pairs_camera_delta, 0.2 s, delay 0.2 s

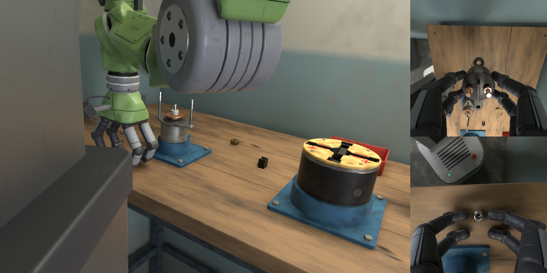R -164 52 633, -7 94 34, -82 -25 52, 30, tips 18 -23 131, 18 23 131, -18 23 131, -18 -23 131. L -192 -198 759, -8 94 33, 57 -23 79, 43, tips 18 29 146, 18 -29 146, -18 -29 146, -18 29 146. Camera 274, 7 -94 -34

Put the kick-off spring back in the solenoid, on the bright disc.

R: position x=+0 y=+0 z=+0 grip=-12 thumb thumb_x=+0 thumb_y=+5 thumb_z=+0 index index_x=+0 index_y=-7 index_z=+0 middle middle_x=+0 middle_y=-7 middle_z=+0 ring ring_x=+0 ring_y=+8 ring_z=+0 | L: position x=+0 y=+0 z=+0 grip=-15 thumb thumb_x=-1 thumb_y=-12 thumb_z=-3 index index_x=+2 index_y=+17 index_z=-5 middle middle_x=+2 middle_y=+16 middle_z=-4 ring ring_x=+2 ring_y=-16 ring_z=-4
